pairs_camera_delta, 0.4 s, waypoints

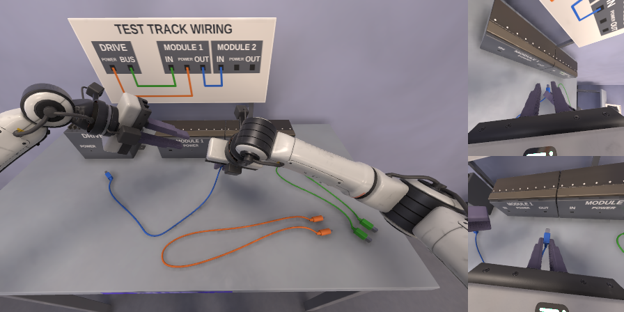R -40 30 548, -30 23 93, 95 19 26, 15. L -149 -45 498, 61 15 77, 63 -69 -36, 27. Base. Head 3 45. Camera 499, 0 -71 -70

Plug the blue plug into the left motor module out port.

R: position x=-28 y=-1 z=+62 rotation rx=+2.9 ry=+13.4 rz=-9.6 grip=-15 | L: position x=-107 y=+14 z=+20 rotation rx=-5.1 ry=-16.4 rz=+3.9 | base forward=+0 left=+0 turn_left=+0.0
